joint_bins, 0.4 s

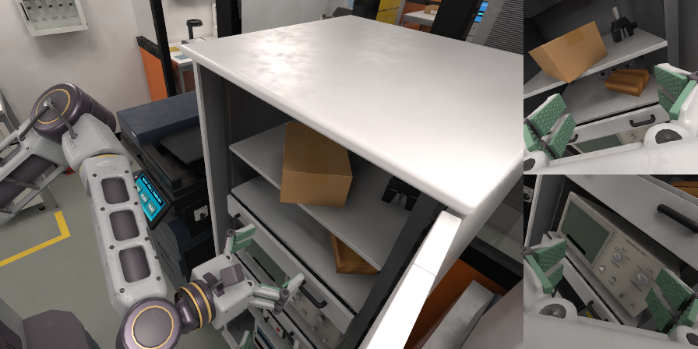R joints -22 9 -1 125 66 -34 110, 528 -148 1038, 82 56 -12, 57 -79 24, 112. L joints 122 3 -102 113 -137 99 108, 527 -123 1359, 98 5 -20, 4 -100 -8, 112. Torso joints 473. Camera 306 -345 1808, 50 59 -64, 78 -63 3

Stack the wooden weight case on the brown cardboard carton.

128 128 128 128 129 128 127 255 117 104 86 90 97 104 160 255 129
